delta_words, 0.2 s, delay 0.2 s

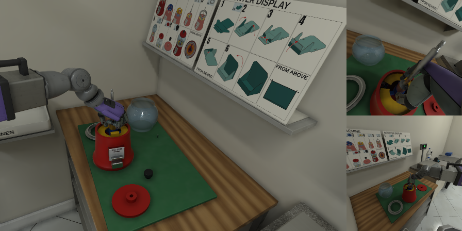R -168 472 690, -11 97 23, 98 6 21, 31, tips 15 25 122, 24 71 123, 6 71 123, -9 32 78, -18 33 70. Base. Camera 646, 6 51 86, 99 -12 0

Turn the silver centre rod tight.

R right 2 up 1 away 2 tipaway 1 ccw 46 open 1t500500500m500500500r500500500l500500500 B500500500
